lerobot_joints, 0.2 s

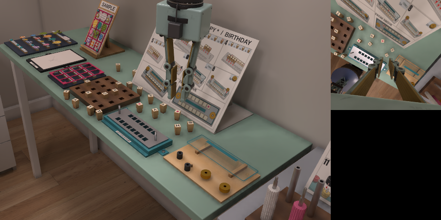R joints 20 51 81 -1 49 -43, 884 -310 147, -2 -1 -100, 41 -91 0, 24. Torso joints 146. Camera 269 -940 615, 57 64 -52, 76 -65 4
{"j1.pos": 19.6, "j2.pos": 51.2, "j3.pos": 80.8, "j4.pos": -1.0, "j5.pos": 49.0, "j6.pos": -43.1, "grip.pos": 14, "t1.pos": 145.9}

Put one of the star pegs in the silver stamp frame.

{"j1.pos": 17.1, "j2.pos": 53.7, "j3.pos": 77.9, "j4.pos": -0.4, "j5.pos": 48.4, "j6.pos": -44.0, "grip.pos": 14, "t1.pos": 146.0}
